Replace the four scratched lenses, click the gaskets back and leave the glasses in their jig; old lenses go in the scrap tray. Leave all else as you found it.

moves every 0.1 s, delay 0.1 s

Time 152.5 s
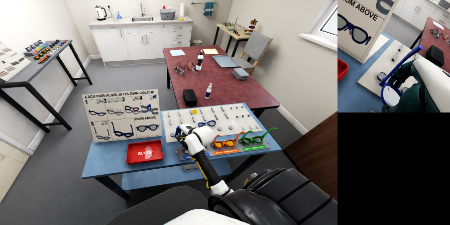C547 R516665351477597502475492596039t515519624i524573625m506573625r490542557l478542551e558634252 E477547

R522503470499501496500
R519503476500500496500
R512501484500500497500
hold
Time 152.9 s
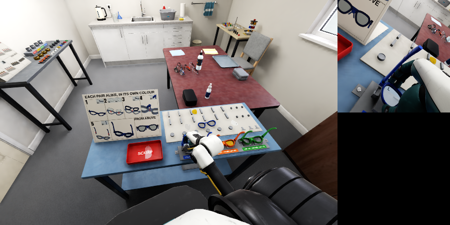C547 R527666339484599502475494597039t515519624i524573625m506573625r490542556l478542551e570630242 E477547

R500499498
hold
hold
hold
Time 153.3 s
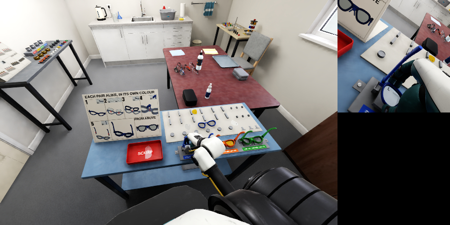C547 R528666338485599502475494597039t515519624i524573625m506573625r490542556l478542551e572629240 E477547

R499500501
hold
R498500501
hold
hold
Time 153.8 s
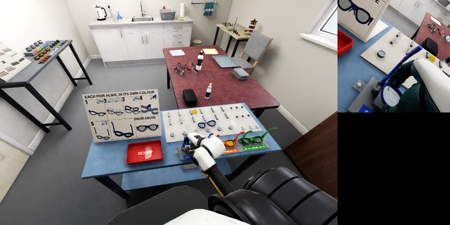C547 R528667338484599502475494597039t515519624i524573625m506573625r490542556l478542551e571629240 E477547

Rt503518496m499492497r500501499
hold
R499501500
R500505500500500499500
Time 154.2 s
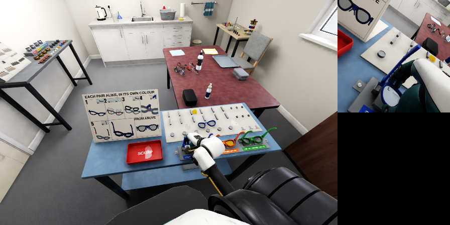C547 R528667338485599502475494597039t516519624i524573625m506572625r490543556l478542551e571629240 E477547

R500508500500500498500
R499508500
R499505500
R499502500
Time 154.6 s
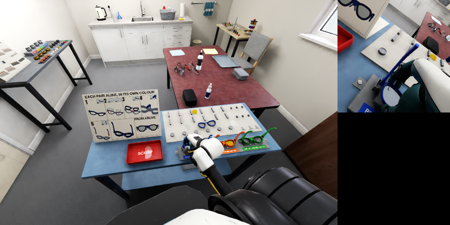C547 R528669338486599502475495597039t516518624i524573625m506572625r490543556l478542551e570630239 E477547

hold
hold
Rt500519497
R499500500500499501500
R499501500500498503500
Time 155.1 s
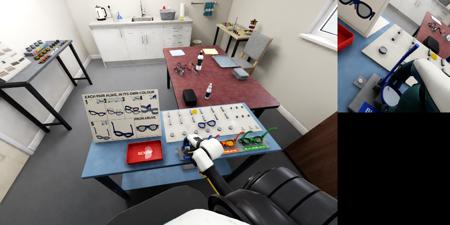C547 R528670338486599502475495597039t516518624i524573625m506572625r490543556l478542551e569630239 E477547

R499502500
R499502500500499501500
R498502500
R498502500
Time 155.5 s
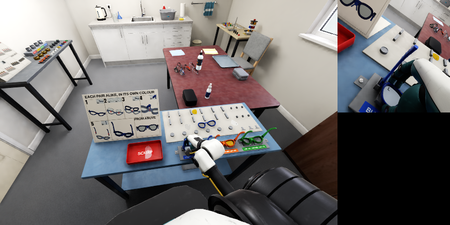C547 R528671338483599502473494596039t515519625i524573625m506572625r490543556l478542551e572629239 E477547

hold
R499499500
hold
hold
hold
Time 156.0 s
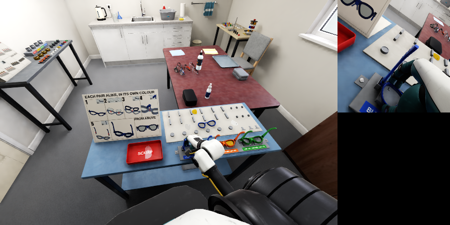C547 R528672338483599501473494596039t515519625i524573625m506572625r490543556l478542551e572629239 E477547

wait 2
Rt502518496i499492499
Rt501509499i500496500m500496499
Rt500499500i500501500m500501500
Rt500497500i500502500m500502500
Rt500496500i500504500m500504500
Rt500495500i500506500m500506500r500498502l500499502
Rt500497500i500504500r500499504l501498503
Rr500497504l501498506
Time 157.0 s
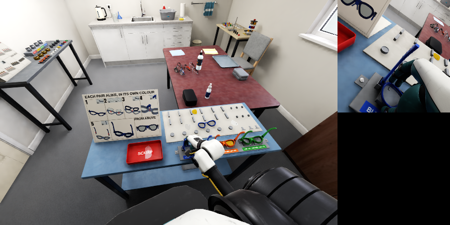C547 R528672338483599501473494596048t515514625i524578626m506577625r490543556l478541551e572629239 E477547

Rr500499506l500499504
Rt500501500r500499503l500500502
Rm501500500r500500502l500500502
Rr500500502
